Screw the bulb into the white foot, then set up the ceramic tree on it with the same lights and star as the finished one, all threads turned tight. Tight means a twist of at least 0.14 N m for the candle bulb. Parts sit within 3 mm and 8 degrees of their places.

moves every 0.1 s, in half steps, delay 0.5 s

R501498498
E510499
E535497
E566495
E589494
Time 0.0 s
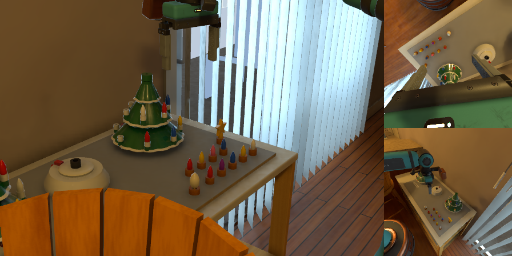C523 R501574515500600500420500441110

E592493
E572495
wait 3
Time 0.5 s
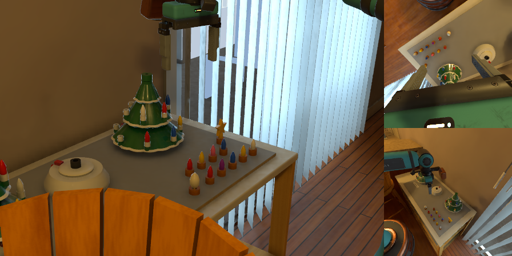C523 R501574515500600500420500441110

hold
hold
hold
hold
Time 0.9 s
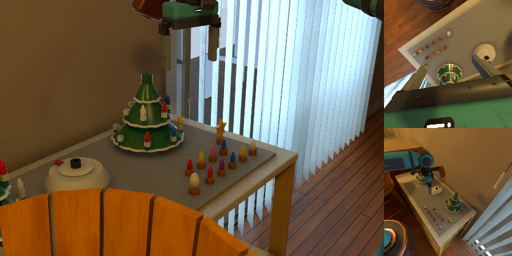C523 R501574515500600500420500441110

E493510
E477534
E455569
E433601
E420622
E418624
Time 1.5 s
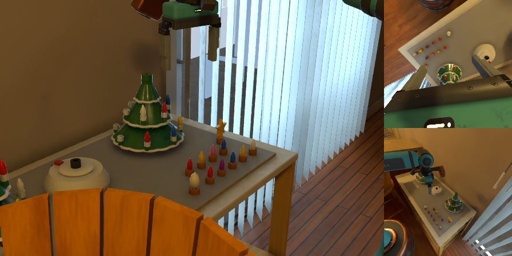C523 R501574515500600500420500441110

E430606
E452572
hold
hold
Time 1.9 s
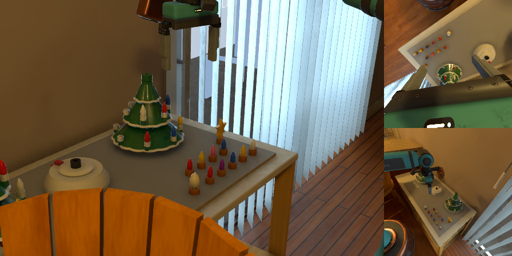C523 R501574515500600500420500441110

hold
hold
hold
hold
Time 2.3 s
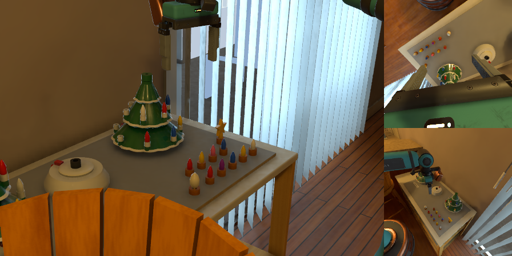C523 R501574515500600500420500441110

R504502495500486500460
R504508491500468500460
R506518482500438500460
R508528475500410500460
R510534470500388500472
R512542466500376500500
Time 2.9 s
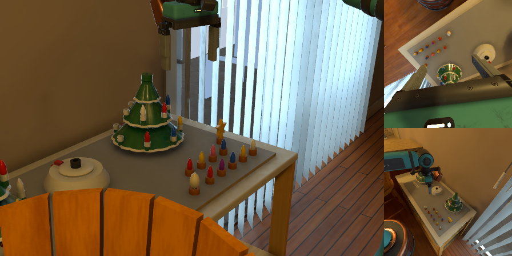C523 R501574515500600500420500441110

R512556467501372502500
R511578466500376500500
R509606471500392500500
R508624477500414500500
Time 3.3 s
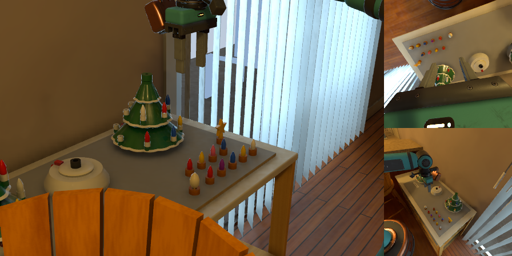C523 R502576514500600500434500425053

R506636483500438500500
R506638490499458502500
R504636493500474500500
R503626495500486500500
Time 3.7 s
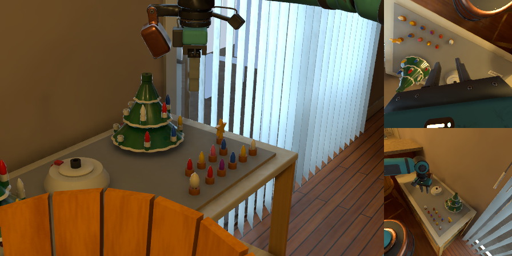C523 R504586508500600500508500400036

R502600497500492500500
R502570497
R501536498
R501514498
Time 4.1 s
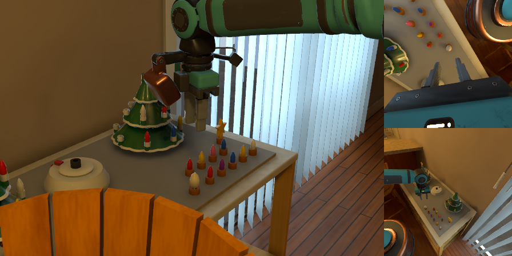C523 R505605505500600500547500412036

hold
hold
hold
hold
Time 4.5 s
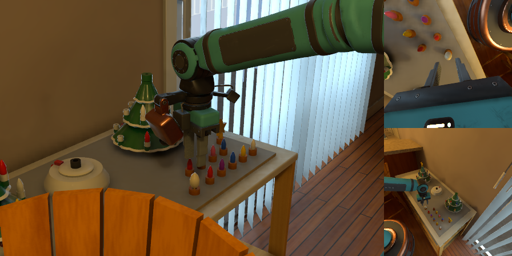C523 R505627504500600500556500417036

hold
R501496498
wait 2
R501510498
R501526498
R504544498
R504552498
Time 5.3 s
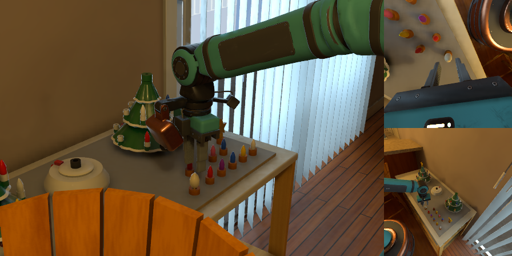C523 R505629504500600500556500417036

R501548498
R501538498
R500522500
R501510498500500500479
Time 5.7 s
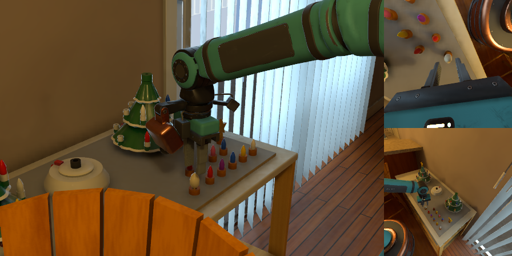C523 R505631504500600500556500417036

hold
hold
hold
R501496498
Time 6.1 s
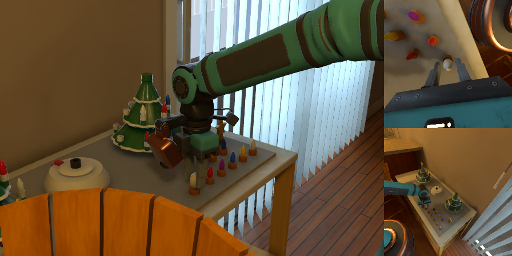C523 R505639504500600500556500417036

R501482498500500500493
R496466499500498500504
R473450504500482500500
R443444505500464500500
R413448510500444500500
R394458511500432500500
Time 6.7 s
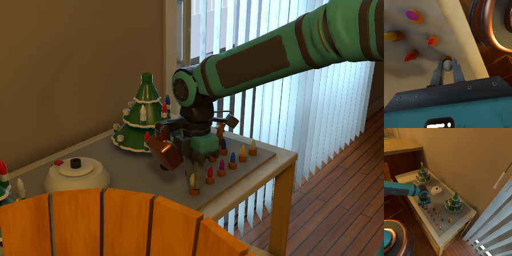C523 R505640504500600500556500417020

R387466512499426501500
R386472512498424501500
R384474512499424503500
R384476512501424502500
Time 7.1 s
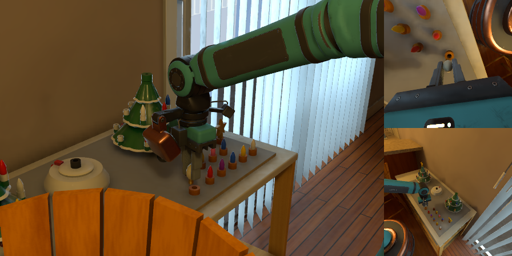C523 R501634504500600500562500422021

R384476511501426502500
R383476511500426500500
R384476512500426500500
R386478511500424500500
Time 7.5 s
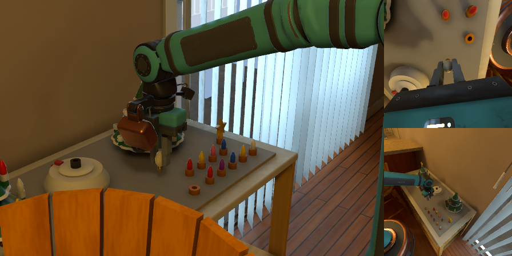C523 R483628506500600500588499453020

R389482511500426502500
R397488510500432502500
R421502508499448502500
R450512506500468500500
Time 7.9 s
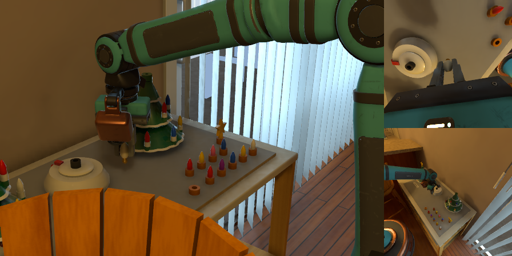C523 R466624508500600500599500490020

R479512503502484501500
hold
hold
hold
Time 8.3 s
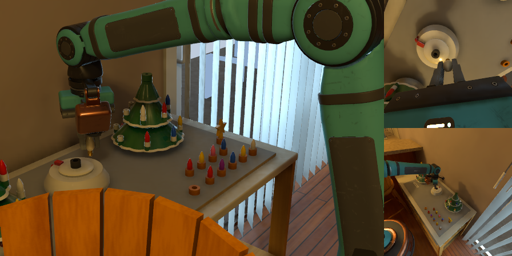C523 R444621510500600500593500538020

hold
hold
hold
hold
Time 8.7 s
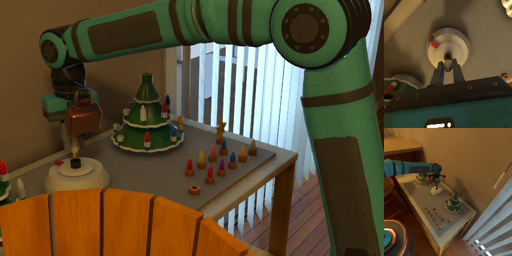C523 R437623511500600500586500551020

R504496500
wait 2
R503500502
R503504502
R503510502
R502514501
R503518499
R503518499500508500500
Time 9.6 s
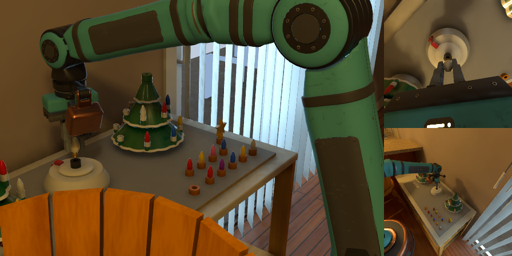C523 R437623511500600501586500551020

R503512499499546502500
R502506501500590500500
R504500502500626500500
R504500501500640500500
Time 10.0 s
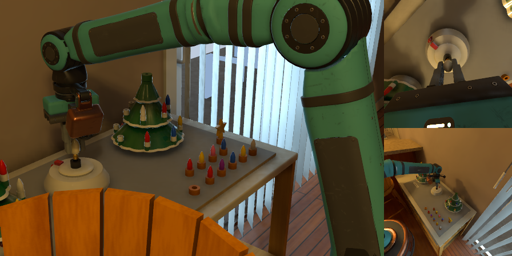C523 R438624512500600501586500551020

R504500501500644502500
R504500502500644502500
R504500501501644502500
R503500501501644502500
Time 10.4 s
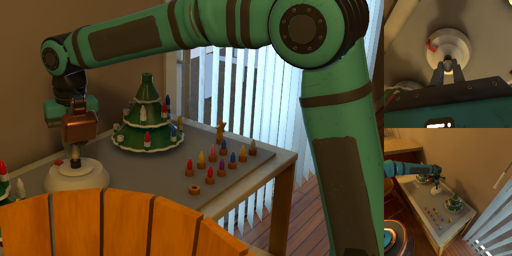C523 R437627512500600500595500532020

R504500502503644500500
R503500502503644500500
R504500502502644501500
R503500503502644500500
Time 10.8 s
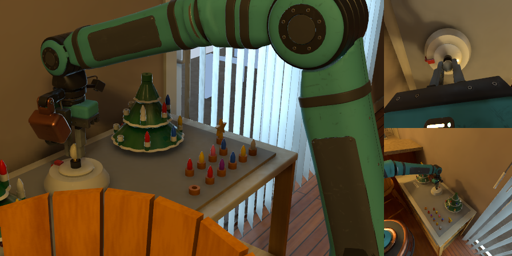C523 R437627511500600500588500453020

R504500502502644500500
R504500501502644500500
R503500503502644499500
R504500502502644499500
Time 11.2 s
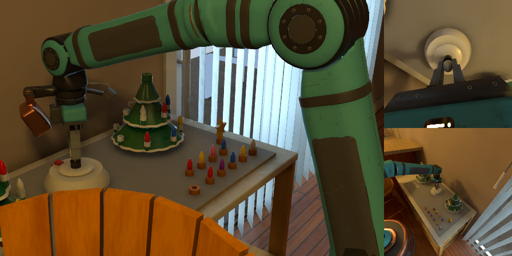C523 R437627511500600500525500403020

R503500503501644499500
R503500502501644498500
R503500503501644498500
R504500503500644498500
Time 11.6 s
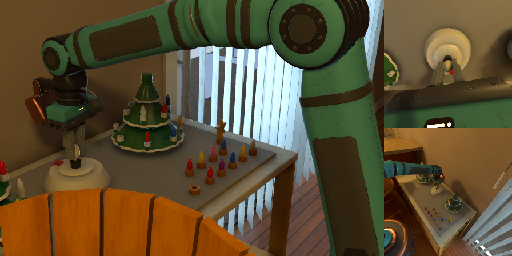C523 R437627511499600499445499416020

R504500502500644498500
R505500503499644498500
R505500502500644500500
R504500502500644500500
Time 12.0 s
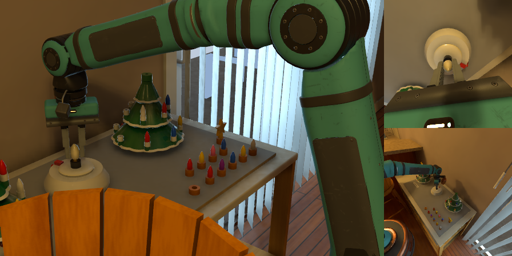C523 R437627511499600500403499474020

R506500502500644500500
R505500503498636499500
R506498502498596499500
R504498502500552500500
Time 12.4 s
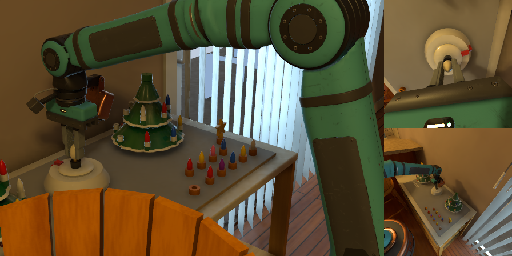C523 R437627511499600500422499563020

R504498502
R504498501500504500500
hold
R504498501500500500510
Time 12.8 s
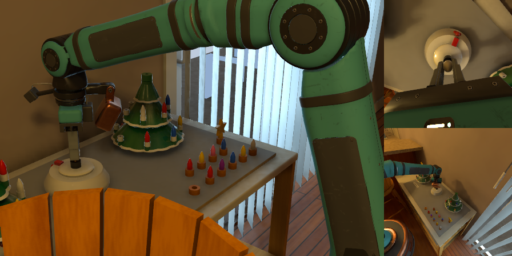C523 R437627511499600501484499599020

hold
hold
hold
R502496500500492500500
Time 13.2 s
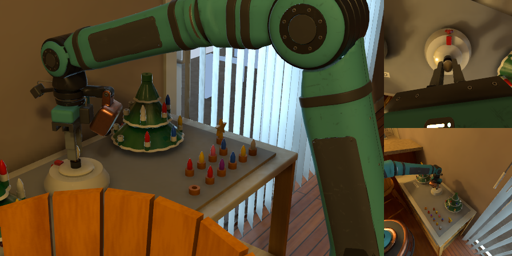C523 R437627511500600500516500599020

R502498500500454500500
R502498500500410500500
R502498500500376500500
R502496500500362500500
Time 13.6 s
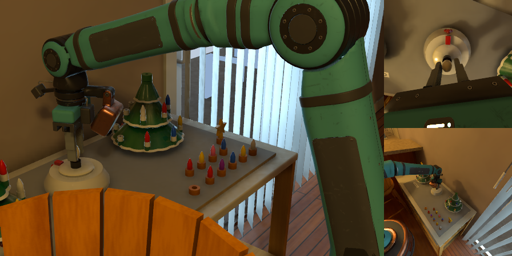C523 R438628512500600500516500599030

R502496499500360500500
R503496499500360500500
R503496500500360500500
R503496500500358500500
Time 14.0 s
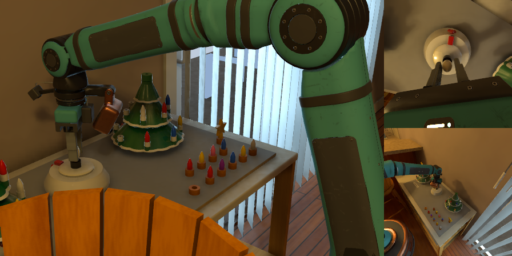C523 R438628512500600500495500600030

R503498501500358500500
R502498499501358502500
R502498500500360502500
R502496498500360502500
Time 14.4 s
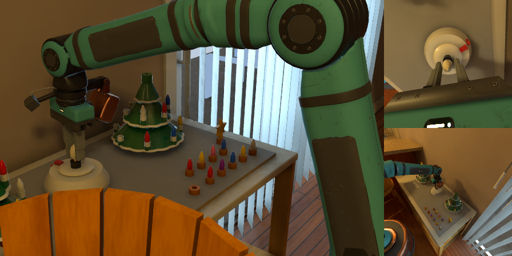C523 R438628512500600500424500565030

R503496499500360500500
R503496499500358500500
R503496500500358500500
R503498500500358500500
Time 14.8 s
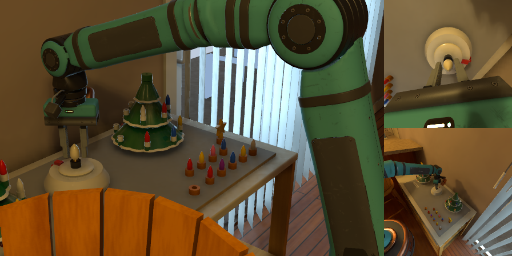C523 R438628512500600500401500489030

R502498499500360500500
R502498500500360500500
R502496500500360500500
R504496501500358500500
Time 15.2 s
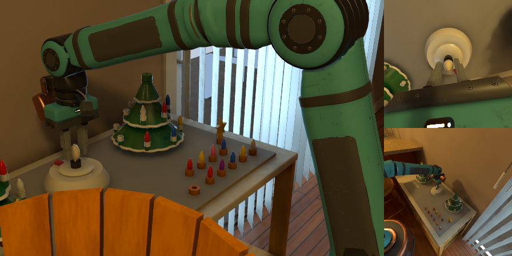C523 R438627512500600500441500420030

R503496499500358500500
R503496499498358499500
R501496499499360499500
R503498501500360500500
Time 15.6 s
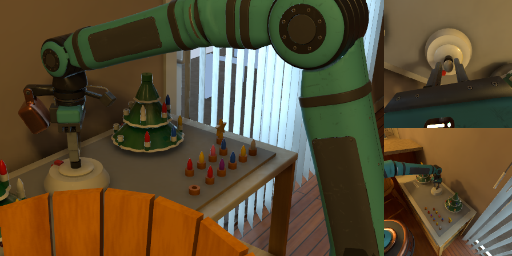C523 R438628512500600500509500400030

R502498499500360500500
R502498500500366500500
R502496500500398500500
R502496501500438500500
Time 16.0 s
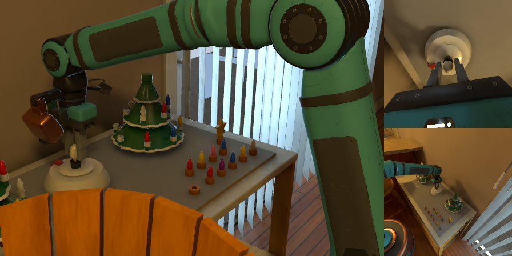C523 R438627512500600501585500447030

R503496499500474500500
hold
R503498499
R503498499500500500485
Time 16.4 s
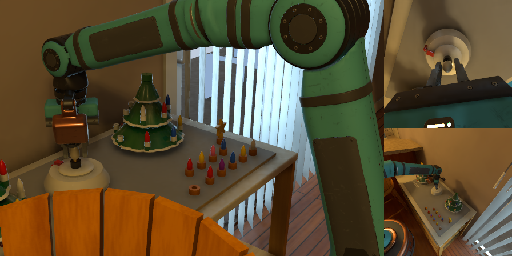C523 R438627512500600501597500526030

hold
hold
hold
R504498500500508500500
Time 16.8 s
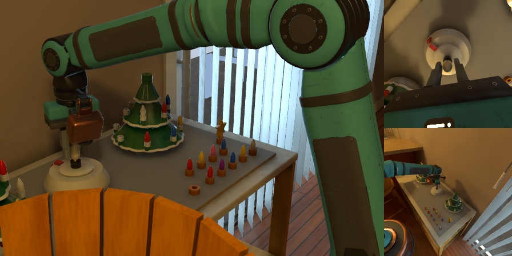C523 R438627512500600500586500551030

R504498500500546500493
R504498500500592500504
R504498502500628500500
R504498501499640502500
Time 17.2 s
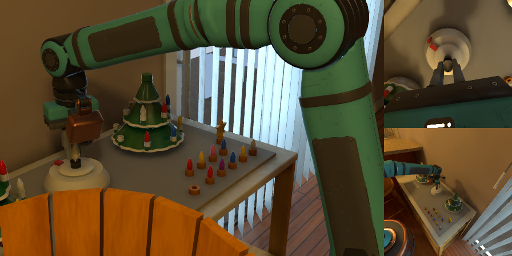C523 R437627512500600500586500551020

R504498501500644502500
R504498502500644502500
R502498501500644500500
R503498501500644500500
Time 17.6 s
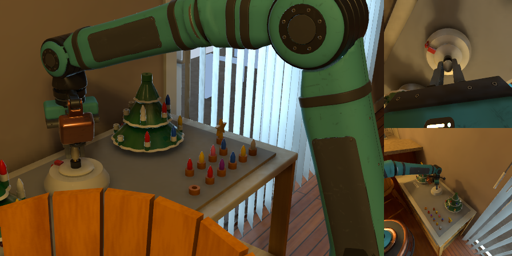C523 R437627512500600500597500523020

R504498502501644502500
R503498502502644501500
R504498502502644501500
R503498503502644501500
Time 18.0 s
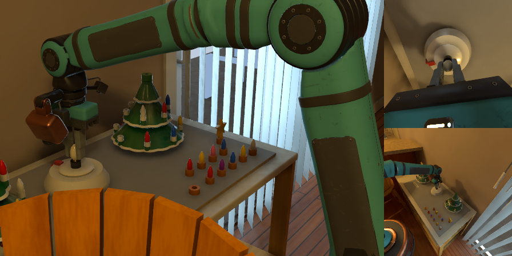C523 R437628511500600500588500453020

R504498502502644500500
R502498502502644500500
R503498503502644499500
R504498502502644499500
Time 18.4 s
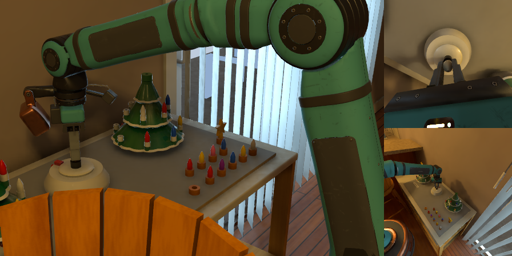C523 R438628511500600499525499403020

R503498503501644499500
R503498502501646498500
R503498503501646498500
R504498503502644498500
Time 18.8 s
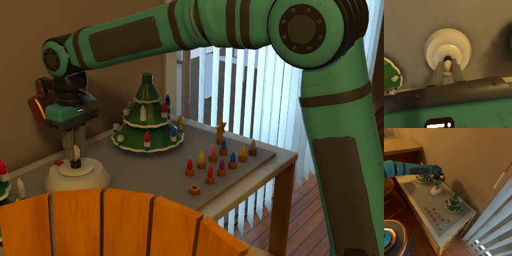C523 R437628511500600499445499416020

R504498502502644498500
R505498503501644498500
R504498503499644498500
R504498502499644498500
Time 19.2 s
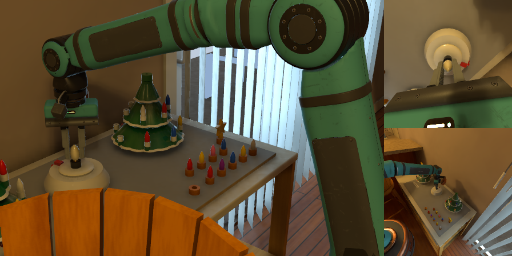C523 R437628511499600499401499484020

R506498502500644500500
R505498503500638500500
R504498501500598500500
R504498502498554498500
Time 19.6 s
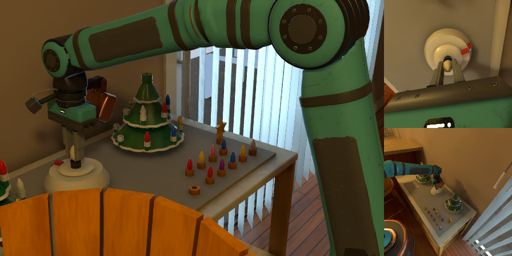C523 R437628511499600500429499570020

hold
hold
hold
R504496501500500500510
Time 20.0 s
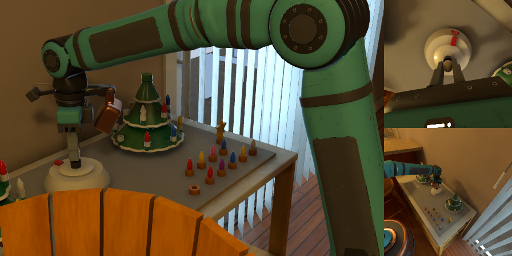C523 R437628511499600501493499600020

hold
hold
hold
R502498500500492500500
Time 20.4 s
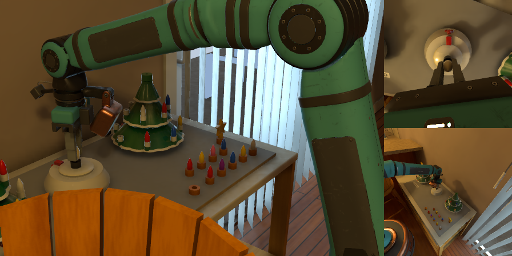C523 R437628512500600500516500599020

R502498500500454500500
R502498500500410500500
R502498500500376500500
R502498498500362500500
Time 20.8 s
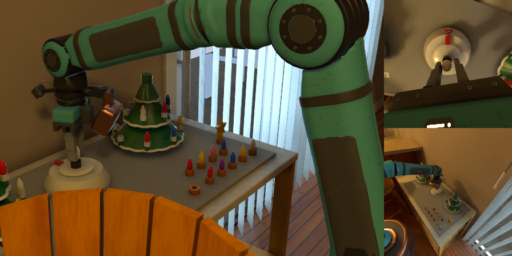C523 R438628512500600500516500599030

R502496499500360500500
R503496499500358500500
R503496500500360500500
R503498500501358502500
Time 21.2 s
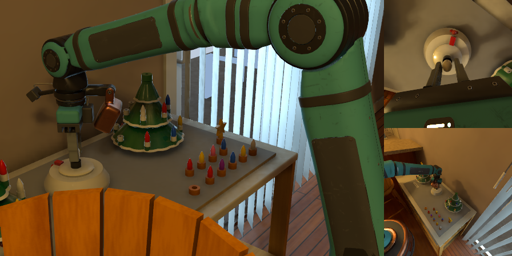C523 R438628512500600500486500599030

R503498501501360502500
R502498499501358502500
R502496500500360500500
R502496498500358500500
